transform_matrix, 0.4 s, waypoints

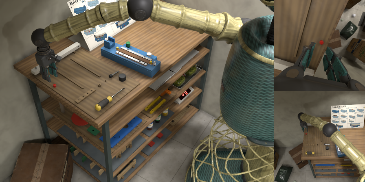R 1019 -209 76, -1 -1 -100, 60 80 -1, 36. Base. Camera 601 1131 1276, -1 -71 -70, -100 1 0
matrix: -0.803 0.596 -0.012 1.019 0.596 0.803 -0.005 -0.209 0.006 -0.011 -1.000 0.076; gripper: 0.036
base: 0.000 0.000 0.000

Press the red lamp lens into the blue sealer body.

matrix: -0.804 0.595 -0.005 1.018 0.595 0.804 -0.004 -0.210 0.002 -0.006 -1.000 0.058
